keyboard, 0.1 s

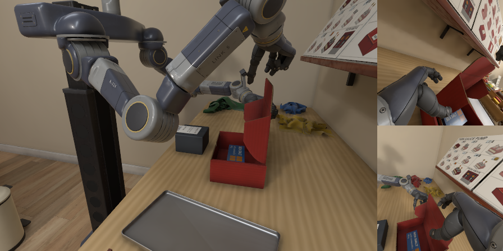R 196 62 578, -4 88 47, 81 -25 54, 63, tips 15 7 125, 24 86 125, 6 86 125, -10 41 66, -21 39 60. L 261 224 745, -35 31 -88, -93 0 37, 71, tips 15 0 124, 24 -87 125, 6 -87 125, -10 -39 65, -21 -39 59. Base. Camera 378, 0 34 94, 100 1 0

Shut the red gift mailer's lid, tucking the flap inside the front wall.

R> d8 f13 s2 L> d3 w14 i1 e1 l1 x8 thumb 0 -1 0 middle 0 1 0
